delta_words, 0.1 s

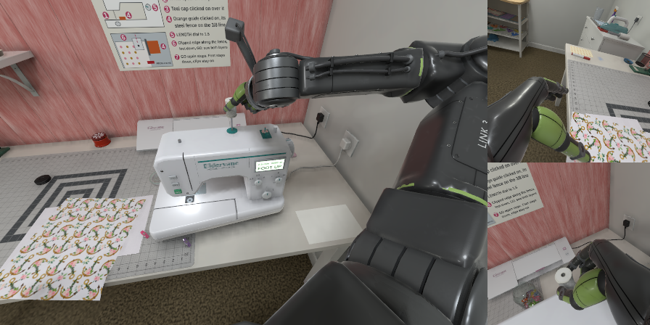R -30 215 467, -64 65 40, 52 -1 85, 13, tips 15 28 124, 15 67 125, 6 45 63, -10 43 56, -22 42 51. L -569 431 91, -33 62 71, 91 1 42, 96, tips 15 12 123, 21 -106 124, 4 -106 125, -13 -107 122, -28 -104 102. Base. Head -35 42. Camera 596, 0 67 75, 100 0 0

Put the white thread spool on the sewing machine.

R left 1 down 5 close 13t501515496i502487497m500500500r500500500l501499501 L right 0 B500500500
